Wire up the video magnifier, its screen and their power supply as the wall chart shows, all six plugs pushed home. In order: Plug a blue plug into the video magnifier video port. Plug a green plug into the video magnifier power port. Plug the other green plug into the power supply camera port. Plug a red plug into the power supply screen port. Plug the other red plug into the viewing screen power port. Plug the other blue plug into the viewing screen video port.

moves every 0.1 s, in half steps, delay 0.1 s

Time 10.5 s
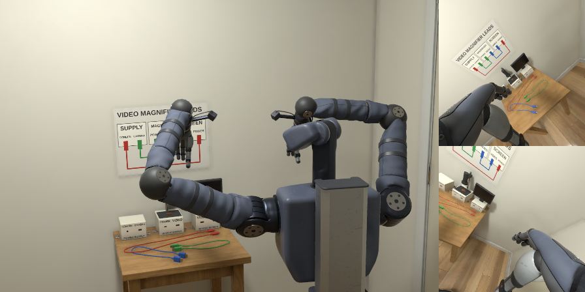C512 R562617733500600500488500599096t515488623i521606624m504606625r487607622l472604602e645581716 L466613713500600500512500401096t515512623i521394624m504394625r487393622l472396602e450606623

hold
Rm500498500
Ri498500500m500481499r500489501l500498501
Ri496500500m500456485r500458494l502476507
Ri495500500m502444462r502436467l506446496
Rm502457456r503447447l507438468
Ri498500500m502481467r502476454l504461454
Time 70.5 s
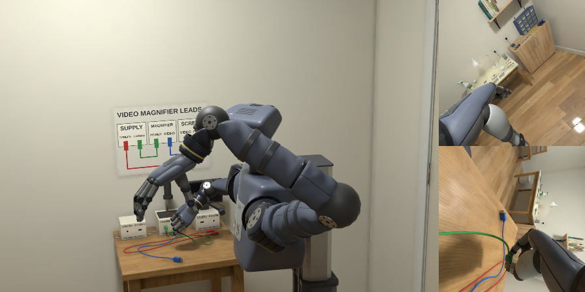C512 R445699769434572524478511403001t514535624i516557625m507544567r490542559l478541553e556648768 L467598535500600500599500513096t515512623i521394624m504394625r487393622l472396602e557591520

R465474507525518480500
R463480508525520480500m500500499
R461486508525520478500
R459490510525520478500i501494498e419482525
R457492513525520480500t501507498i501493498
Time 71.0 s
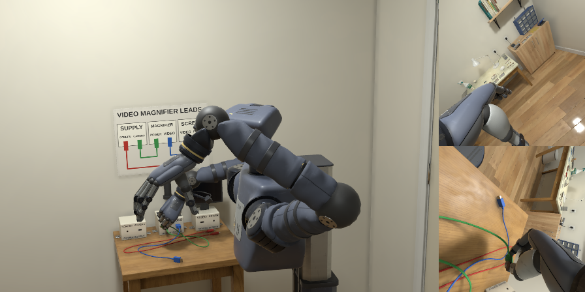C512 R436694772456574550467539414001t514535624i516557625m507545566r490542559l478541553e541630777 L467598535500600500599500513096t515512623i521394624m504394625r487393622l472396602e557591520

R458494515527520480500t501509497i501492497m500500498r500501498l500500499
R459500512527520480500t501510497i501491497l500501498
R459502512525518480500t501511496i502489496
R459506512525518478500t502512496i502488496m500500499r499500499
R460510514527518478500
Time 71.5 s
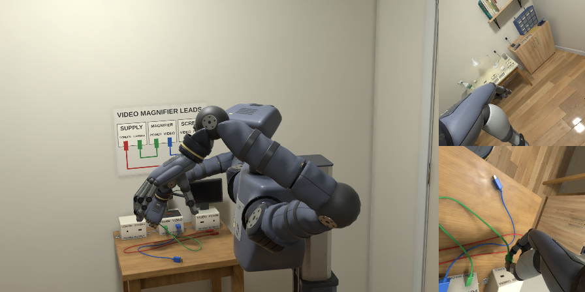C512 R425693777480565573464564433000t513536624i516556625m507545564r490543557l478542551e517629782 L467598535500600500599500513096t515512623i521394624m504394625r487393622l472396602e557591520

R460512516527518480500m500501499
R462514518525520480500
R467518519525520478500
R467522521527518478500
R469524521527518480500
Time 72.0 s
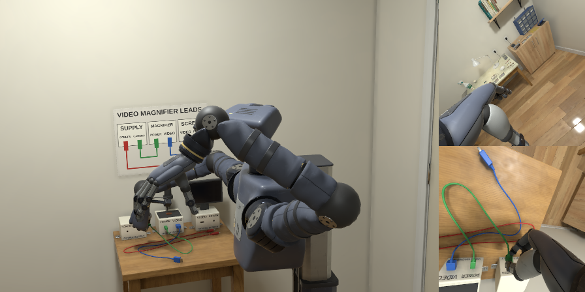C512 R416696782507547588469585457000t513536624i516556625m507546563r489543556l478542551e490631779 L467598535500600500599500513096t515512623i521394624m504394625r487393622l472396602e557591520

R471526523525518480500
R473530524525518478500
R475532524525516478500
R475532524525516480500
R481530521522514483500
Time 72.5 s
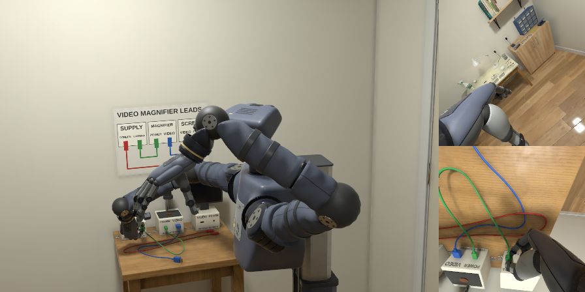C512 R410703789529521593483597484000t513536624i516556625m507546563r489543556l478542551e468637768 L467598535500600500599500513096t515512623i521394624m504394625r487393622l472396602e557591520

R487526518516512487500
R491522518511506492500
R492518515
R495510509t502510497i502490496r500501499
R500504502500500500500t501506499i501494498
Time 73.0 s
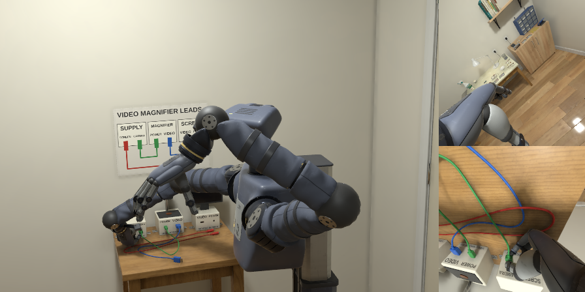C512 R407709794538508592490599496000t513536624i516556625m507546563r489543556l478542551e457644757 L467598535500600500599500513096t515512623i521394624m504394625r487393622l472396602e557591520

R500500500t501505499i501495499m499499501r500500501
Ri500496499m499499502l501499501
Rr500499502
Rl501499502
hold
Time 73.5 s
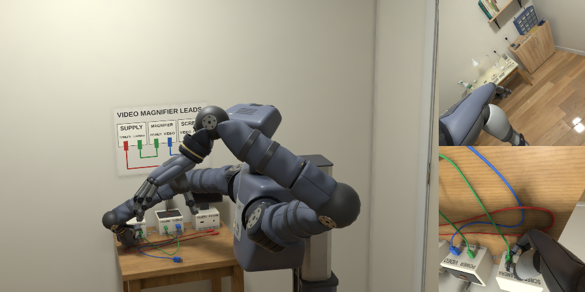C512 R406709794538508592490599496001t513535624i516557626m506545565r490542558l478541552e456644757 L467598535500600500599500513096t515512623i521394624m504394625r487393622l472396602e557591520

hold
R499502506500508502500
R498504510500514502500
R497504509500510502500
R497502509
R499502508500500500500
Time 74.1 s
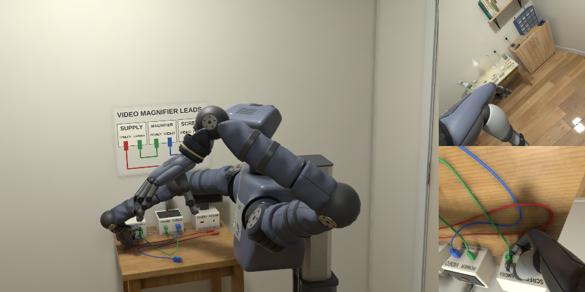C512 R406710795544508590489599497001t513535624i516557626m506545565r490542558l478541553e454646755 L467598535500600500599500513096t515512623i521394624m504394625r487393622l472396602e557591520

R501500506
Ri501494498m500500501
Rt501507498i501492497l500500499
Rt501508497i502491497m500500499r500500499
R501500504t501510497i502491497r500501498l500501498
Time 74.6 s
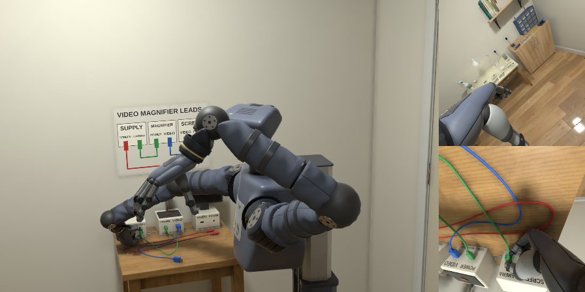C512 R406710796544508590489599497001t514535624i516557625m506544565r490542558l478541553e454646754 L467598535500600500599500513096t515512623i521394624m504394625r487393622l472396602e557591520

Rt501511496i502490496m500500498
Rt501512496i501488496
Rt501513496i501488495
R499500506498500500500t502521492i503479491
R500498512496500499500t504529487i506472485
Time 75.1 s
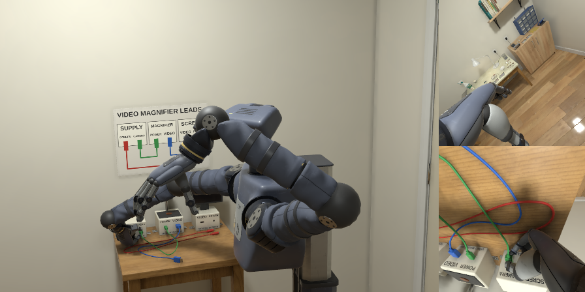C512 R406710796544508590489599497000t514536624i516556625m506544564r490543556l478542551e454646754 L467598535500600500599500513096t515512623i521394624m504394625r487393622l472396602e557591520

R498498516
R497500521
R498500525m500501499
R498500525i505473486
R499500522
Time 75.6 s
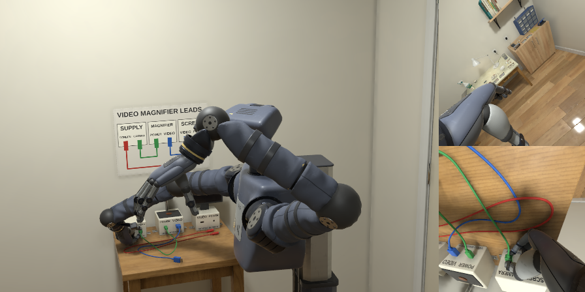C512 R405710798544510589490599495000t514536624i516555625m506545563r490543556l478542551e454646753 L467598535500600500599500513096t515512623i521394624m504394625r487393622l472396602e557591520

R501500518500500500500
hold
hold
hold
R501500504504500501500e500494502
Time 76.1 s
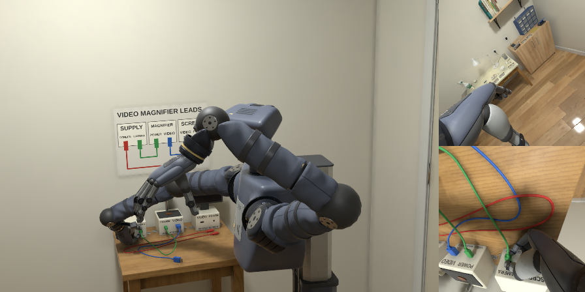C512 R405710798544510589490599494000t515536624i517555625m506545563r490543556l478542551e453647753 L467598535500600500599500513096t515512623i521394624m504394625r487393622l472396602e557591520

R501500494e498490502
R501500494
R501500496502500500500
Rt503526489i504476488r500500499
Rt503522491i504480490
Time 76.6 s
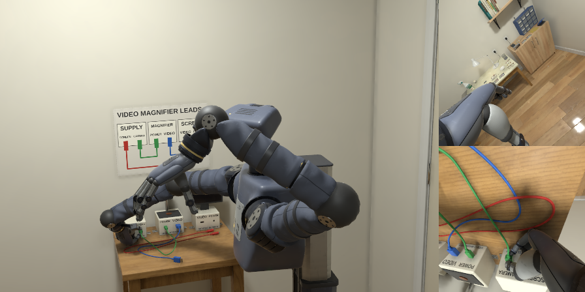C512 R406710798544508589489599497000t513536624i517555625m506545563r490543556l478542551e453645754 L467598536500600500599500513096t515512623i521394624m504394625r487393622l472396602e556591520

R499500496t504525490i504477489
Rt504528488i505474487
R499500496t505529487i506473486
hold
R500500498
R498500502
R497500507t504522491i504479490
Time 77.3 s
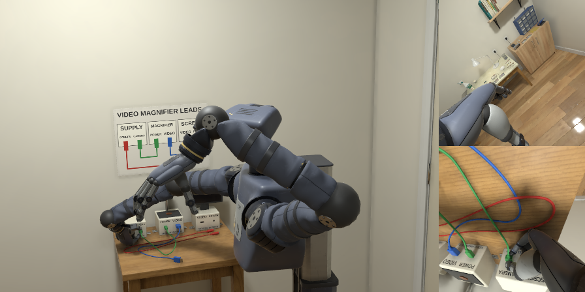C512 R406710798544508589489599497000t513536624i516555625m506545563r490543556l478542551e453645754 L467598535500600500599500513096t515512623i521394624m504394625r487393622l472396602e557591520

R498498502t501508498i501493498
R500498498t499499500i500501500
R500498498t499498500i499502500
Rt499497500i499503500
Rt500496500i500503500
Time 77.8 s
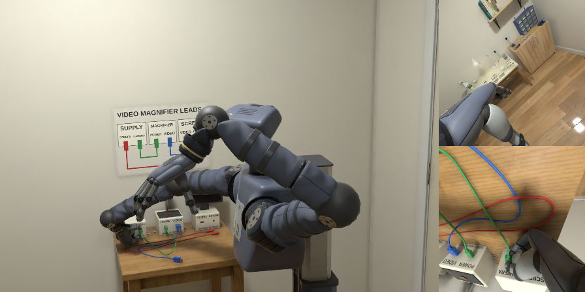C512 R405710798544508589489599497003t513534624i516558625m506545563r490543556l478542551e453645753 L467598536500600500599500513096t515512623i521394624m504394625r487393622l472396602e557592520

Rt501494500i499507500m500498504r500498504l501498502
Rm500499504r500499504l501497503
R500500500t501497500m500500506r500498507l501498506
Rt501499500m500500503l500499503
R499496496m500498505r500500504l500500502
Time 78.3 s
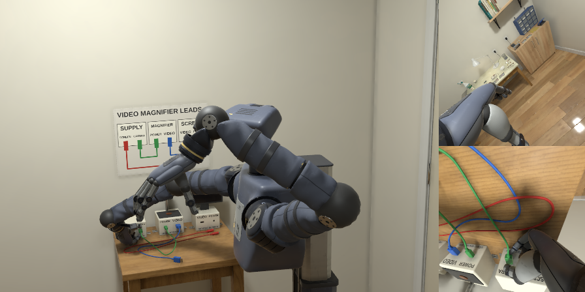C512 R405709798544508590489599497012t514528624i515566625m506544567r490541561l479539555e453645753 L467598535500600500599500513096t515512623i521394624m504394625r487393622l472396602e557591520

R497494492m500498504r500500502l500500502
R491492483500500502500m500499504r500500502
R488488474501502504500
R488476472506508511500m500501502r500500502l501500502
R492462473509512519500
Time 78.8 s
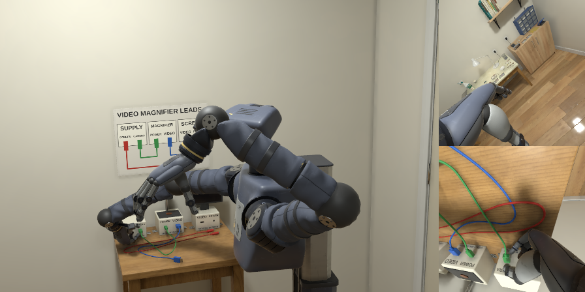C512 R404707793545508589487599498011t514528624i515566625m506542572r490541565l478539558e453644753 L467598535500600500599500513096t515512623i521394624m504394625r487393622l472396602e557591520

R502448484510516523500
R510440497512518526500t500499501i500499500m500501501
R526444508514520528500t501504500i501495499m500501500r500500499
R539454514513520530500t501500500i500499500m500500501r500499500
R549468519512518528500t501501500
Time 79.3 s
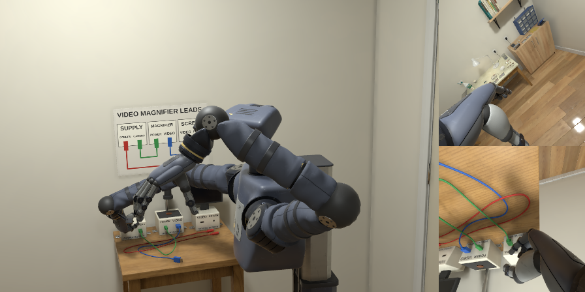C512 R407693791556511582464593512010t515529624i515564625m507544574r490541566l479539559e457638759 L467598535500600500599500513096t515512623i521394624m504394625r487393622l472396602e557591520

R556478522514518528500t500499500
R558486522514520528500
R560492521512520528500
R560496521512520528500
R560498523512520528500
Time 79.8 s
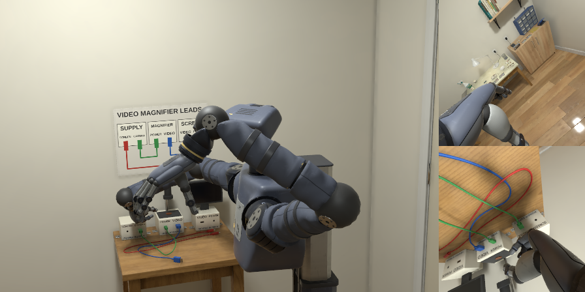C512 R423689796566519573444577531010t515529624i515565625m507543574r490540566l479539559e474634772 L467598535500600500599500513096t515512623i521394624m504394625r487393622l472396602e557591520

R558500523514520528500
R560502521514518528500
R560504521512518528500
R560506521512520528500
R558508522512520528500
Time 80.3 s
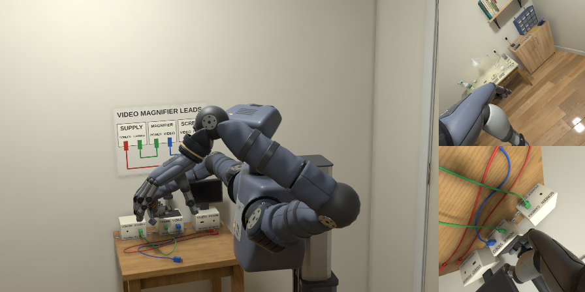C512 R439690802571529564433555550010t515529624i515565625m507543574r490540566l479539559e490632779 L467598535500600500599500513096t515512623i521394624m504394625r487393622l472396602e557591520

R558512522512518528500
R558514522512518528500
R560516521512520528500
R558518520514520528500
R558522520514518528500e547496503 Le502500500
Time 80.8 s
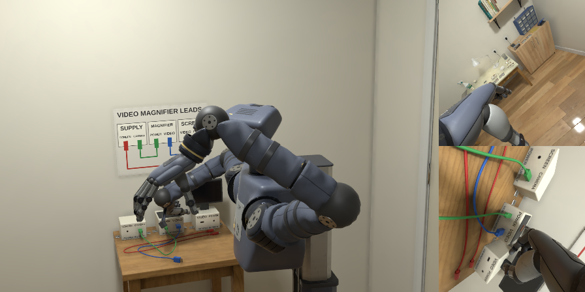C512 R455694807572542555432529568010t515529624i515565625m507543574r490540566l479539559e505630782 L467598535500600500599500513096t515512623i521394624m504394625r487393622l472396602e557591520

R556526520512518528500
R556528520512518528500
R556532520512518528500
R551532516512518528500
R545530515510516525500
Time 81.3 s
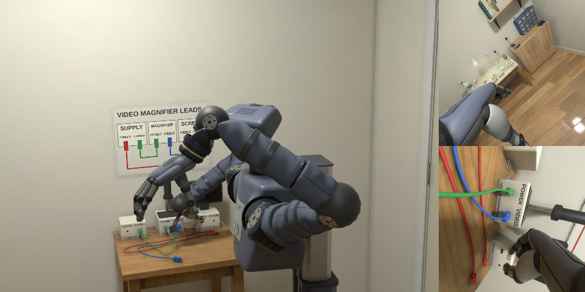C512 R470702812568555549441502580010t515529624i515565625m507543574r490540566l479539559e516628782 L467598535500600500599500513096t515512623i521394624m504394625r487393622l472396602e557591520

R536528513509514521500
R528522510506510515500
R519514505503506510500
R509508503503504506500
hold
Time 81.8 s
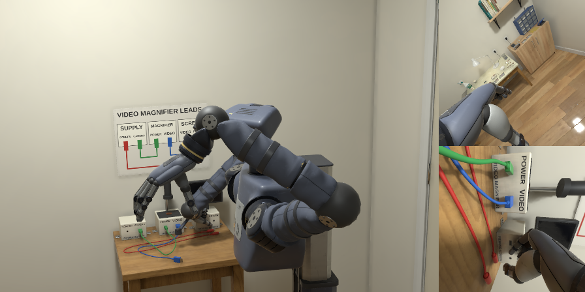C512 R478708815564561546449488585010t515529624i515565625m507543574r490540566l479539559e519627782 L467598535500600500599500513096t515512623i521394624m504394625r487393622l472396602e557591520

hold
hold
Rm499501500
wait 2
R502510502
R507524505500502498500
R507534505m500501501
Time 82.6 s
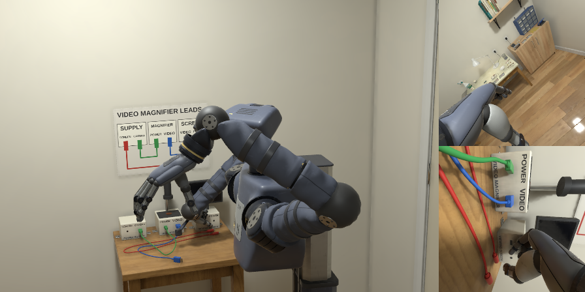C512 R478709815564562546450488586010t515529624i515565625m506544574r490540566l479539559e519627782 L467598535500600500599500513096t515512623i521394624m504394625r487393622l472396602e557591520

R505538505498502500500
R503534504498502500500
R501524504
hold
R501508504m500501502
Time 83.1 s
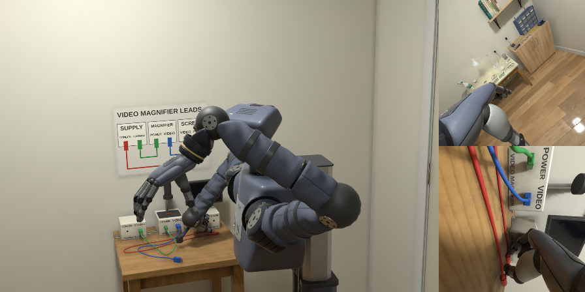C512 R479717815565561546451488586010t513529624i515565625m506543574r490540566l479539559e512629782 L467598535500600500599500513096t515512623i521394624m504394625r487393622l472396602e557591520

Rt504499501
Rt504504501i501495500m500500501
hold
Rt504505500i501494500
Rt504507500i500495500
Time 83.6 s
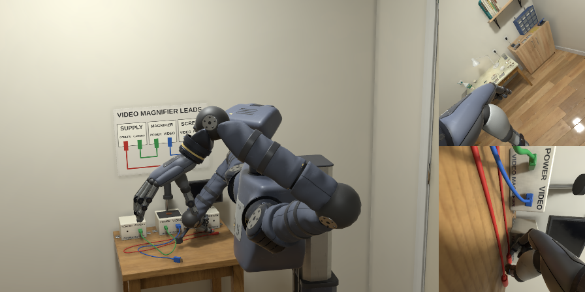C512 R479717815565561545451488586006t511531625i516561626m506543574r490540566l479539559e512629782 L467598535500600500599500513096t515512623i521394624m504394625r487393622l472396602e557591520

Rt504507500i500494500
Rt504506500i500494500
Rt504503499i500497499
Rt504508498i501492497m500500499r500500499l500500499
Rt505513496i502488495m500500497r500500497l500500497
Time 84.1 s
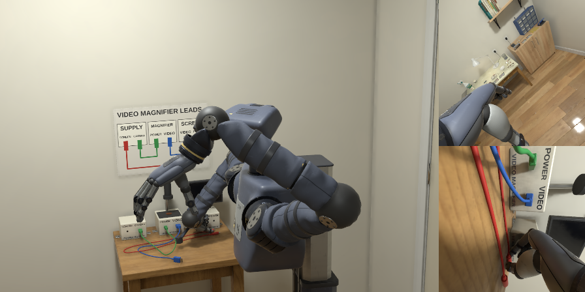C512 R479717815565561545451488586001t511534625i516558626m506543574r490540566l479539559e512629782 L467598535500600500599500513096t515512623i521394624m504394625r487393622l472396602e557591520

Rt505515495i503485494
R502500502m500500497r500500497
R502492502498496500500m500500497r500500497l501501497
R502484500498488500500m500500497r500500497
R504474497500478500500t503510497i501490497m500500497r500500497e548490499
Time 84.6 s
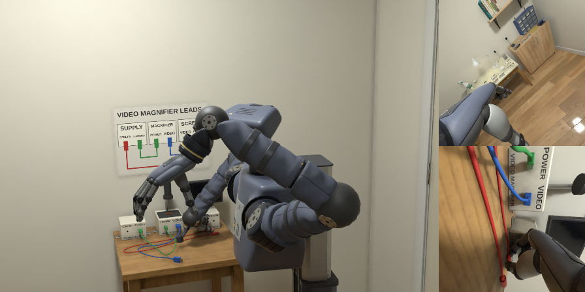C512 R479716816564562546449488585000t513536624i517557626m506543570r490540562l479539555e513629782 L467598536500600500599500513096t515512623i521394624m504394625r487393622l472396602e557591520

R504468497500470500500t502507498i500493498m500500497r500500497l500500498e560484495
R504466497500466500500t502508498m500500497r500501498l500501498e564478492
R504474497500472500500m500501498e551478492
R502488498500486500500t502510498i502491497m500501498l500501499e528488496
R500498500t502508498i502492498r499501499
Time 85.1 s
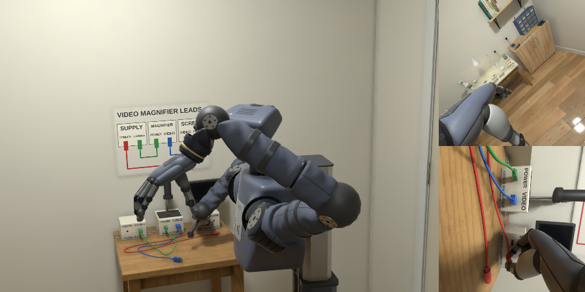C512 R479709815550561561429489570001t513535624i516557626m506544566r490541559l479541553e528624781 L467598535500600500599500513096t515512623i521394624m504394625r487393622l472396602e557591520

Ri501493498
Rt501507498r500501500l500500501
Rm500500501
hold
R498498498
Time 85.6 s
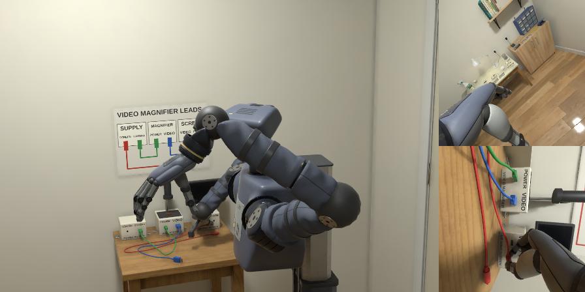C512 R479709815550561561429489570001t512535625i516558626m506544565r490542558l478541553e528624781 L467598535500600500599500513096t515512623i521394624m504394625r487393622l472396602e557591520

R485482492500492500500
R467464485500484500500
R449452473500476500500
R432450466502470500500
R419456462502466500500
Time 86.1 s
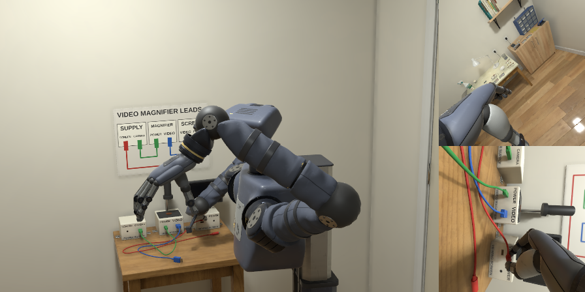C512 R470701811541561567420489559001t512535625i516557626m506544566r490542559l478541553e531622780 L467598535500600500599500513096t515512623i521394624m504394625r487393622l472396602e557591520

R411468459500466500500
R409478457500464500500
R408484455500464500500e473514506
R408490455500464502500
R406496456500464502500
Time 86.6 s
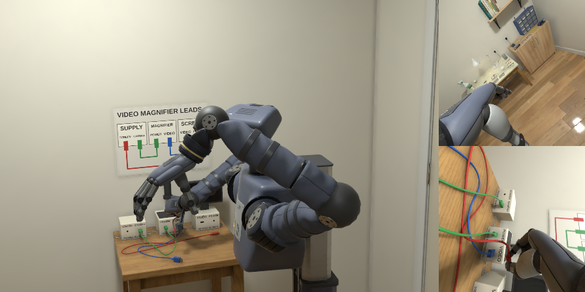C512 R445693800517561577405489530001t512535625i516557626m506544566r490542559l478541553e525623781 L467598535500600500599500513096t515512623i521394624m504394625r487393622l472396602e557591520

R407504460500464500500t501508498i501491497
R405508462500464500500
R404514466500464500500t501509497i501490497
R405520472500464500500t502511497i502490497m500500499r499501499l500500499
R408528482500466502500t502513496i502488496m500500498r499501498
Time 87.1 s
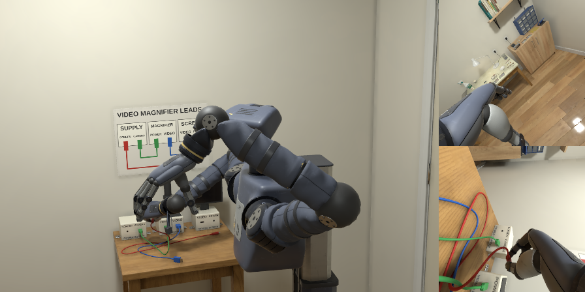C512 R418696790491561579401489497001t511535625i516557626m506544566r490542559l478541553e512627782 L467598535500600500599500513096t515512623i521394624m504394625r487393622l472396602e557591520

R412538491500466502500t503514496i502487495l500501498
R428544503500472500500t503515495i502486495m500501498r500501498
R445542510500478500500t504515495i502487495
R464534514
R479524511
